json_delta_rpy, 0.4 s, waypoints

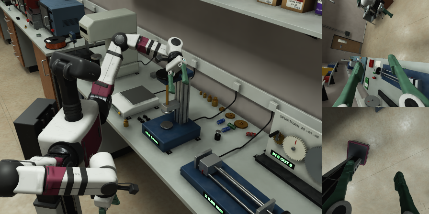R 271 -288 282, 0 0 -100, 0 -100 0, 100. L 417 198 502, 22 -88 -42, -69 17 -71, 64. Camera 544 -881 1099, -15 83 -54, 98 18 0

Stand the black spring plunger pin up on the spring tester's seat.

{"right": {"position": {"x": -0.4, "y": 0.3, "z": 0.1}}, "left": {"position": {"x": 29.8, "y": 9.8, "z": -13.9}, "rotation": {"roll": -22.3, "pitch": 5.9, "yaw": 19.7}}}
